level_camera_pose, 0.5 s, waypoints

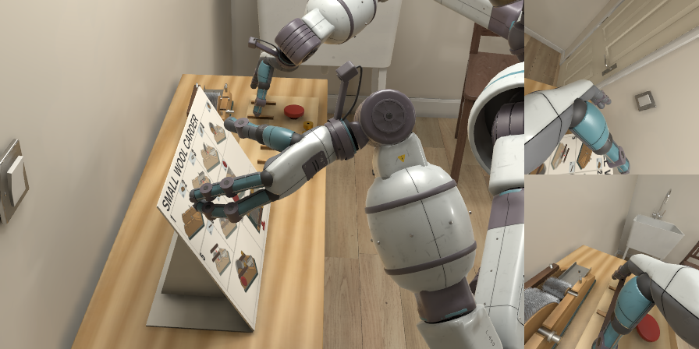R -11 857 1670, -33 94 1, 0 -1 100, 119, tips 22 -23 147, 30 128 154, 6 144 150. L -63 570 900, -92 15 37, 30 -36 89, 119, tips 21 13 152, 30 -130 154, 6 -130 154. Base. Camera 923, 0 55 83, 100 0 0
R497714667467594501500499600119t500500500i500500500m500500500 L484642475408515537530464589119t500500500i500500500m500500500 B500500500

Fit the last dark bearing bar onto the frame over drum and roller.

R477700655466594503497496600119t499502501i500503499m501488503 L484643475
